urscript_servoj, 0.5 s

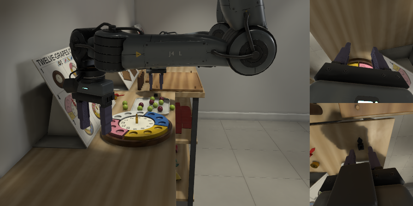R joints -5 -3 23 92 15 -86 31, 358 -398 49, 0 0 -100, -93 -37 0, 38. L joints -20 -10 15 117 -39 -96 -78, 300 250 122, 1 0 -100, 99 -16 1, 59. Torso joints 670. Base. Camera -49 791 403, 31 -89 -33, -94 -33 0
servoj([-0.0920, -0.0547, 0.4001, 1.6120, 0.2544, -1.5020, 0.5376]) # right
rq_move(152) # right
servoj([-0.3470, -0.1758, 0.2572, 2.0429, -0.6781, -1.6821, -1.3552]) # left
rq_move(94) # left
set_torso([0.670])
set_base([0.000, 0.000, 0.0000])

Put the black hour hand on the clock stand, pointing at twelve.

servoj([-0.0587, -0.0662, 0.4260, 1.4940, 0.2447, -1.4090, 0.5320]) # right
servoj([-0.3481, -0.1750, 0.2566, 2.0438, -0.6790, -1.6822, -1.3552]) # left
